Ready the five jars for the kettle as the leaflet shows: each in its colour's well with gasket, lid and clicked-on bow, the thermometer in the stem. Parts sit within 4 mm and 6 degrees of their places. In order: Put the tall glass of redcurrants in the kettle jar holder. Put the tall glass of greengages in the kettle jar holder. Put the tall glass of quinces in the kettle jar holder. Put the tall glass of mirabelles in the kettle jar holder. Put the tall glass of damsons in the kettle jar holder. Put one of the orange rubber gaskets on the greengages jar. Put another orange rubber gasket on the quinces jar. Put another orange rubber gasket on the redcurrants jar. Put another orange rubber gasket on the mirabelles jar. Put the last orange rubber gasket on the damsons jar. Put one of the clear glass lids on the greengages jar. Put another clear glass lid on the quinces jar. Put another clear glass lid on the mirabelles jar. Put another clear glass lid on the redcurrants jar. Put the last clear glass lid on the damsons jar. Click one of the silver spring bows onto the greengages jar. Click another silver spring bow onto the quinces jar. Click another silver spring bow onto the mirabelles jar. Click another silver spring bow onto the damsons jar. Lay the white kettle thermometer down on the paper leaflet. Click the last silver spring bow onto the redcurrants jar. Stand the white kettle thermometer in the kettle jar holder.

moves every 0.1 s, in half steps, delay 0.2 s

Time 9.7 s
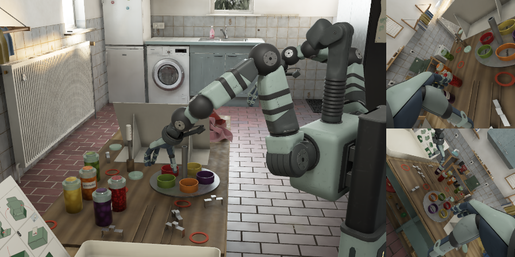C518 R568595623500600500400500495081t513490603i518589604m503590605r489590602e657557643 L473626549500600500575500434081t513510603i518411604m503411605r489410602e545540537

B509519448
B508516453
B507514459
B506512466
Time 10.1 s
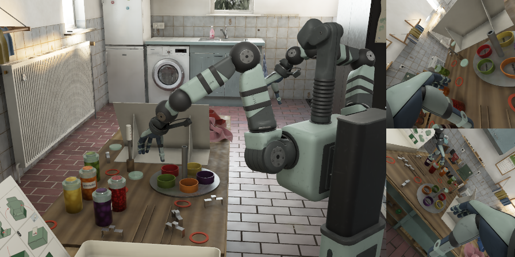C518 R572595628500600500401500513081t513490603i518589604m503590605r489590602e663557633 L466627571501600500562500422081t513510603i518411604m503411605r489410602e535540546

B505510473
B503507481
B502505488
hold
